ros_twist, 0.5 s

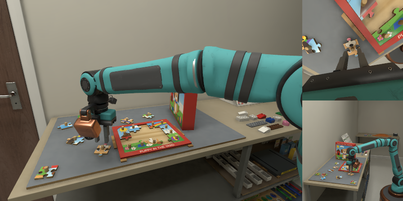R 473 617 61, 0 0 -100, -18 -98 0, 28. Camera -70 429 400, 95 0 -31, 0 -100 1

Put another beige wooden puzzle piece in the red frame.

twist: {linear: {x: -0.001, y: 0.002, z: -0.060}, angular: {x: 0.00, y: 0.00, z: 0.00}}
gripper: {position: 0.028}
